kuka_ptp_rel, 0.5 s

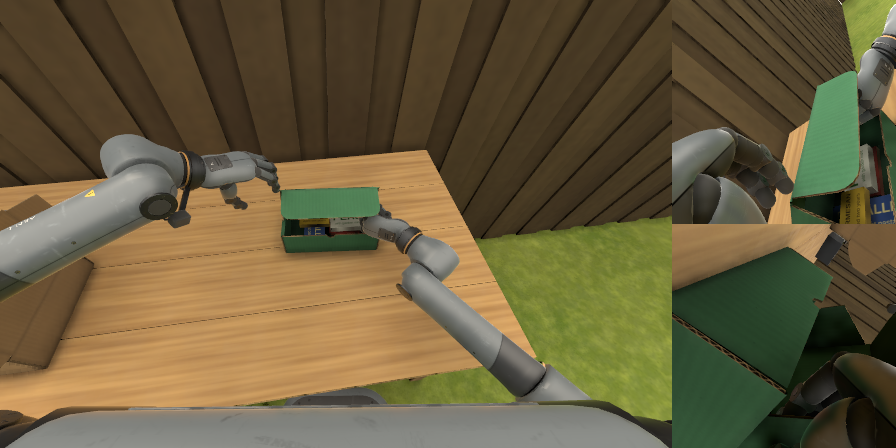R joints -2 34 -36 110 15 -1 -77, 577 -100 116, 99 3 -9, -3 100 1, 0, tips 19 43 121, 24 57 124, 6 56 124, -13 54 121. L joints 14 75 -22 133 72 -41 -8, 516 163 222, 27 -14 -95, -51 82 -27, 59, tips 16 -9 124, 27 -84 125, 6 -84 125, -16 -85 121. Torso joints 675. Base. Head -1 53. Camera 123 -1 641, 60 -1 -80, -1 -100 0

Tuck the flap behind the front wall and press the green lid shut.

R: GRIP(0.5)
R: SET_ring({ring_x 0.0, ring_y -0.4, ring_z -0.6})
L: PTP_REL {A1 14.92, A2 -11.13, A3 -10.90, A4 -1.32, A5 -17.11, A6 -21.26, A7 30.47}
L: GRIP(67.5)
L: SET_thumb({thumb_x 0.5, thumb_y 3.9, thumb_z 0.0})
L: SET_index({index_x 0.4, index_y -4.5, index_z 0.0})
L: SET_middle({middle_x 0.0, middle_y -4.1, middle_z 0.0})
L: SET_ring({ring_x -0.3, ring_y -3.1, ring_z 0.0})
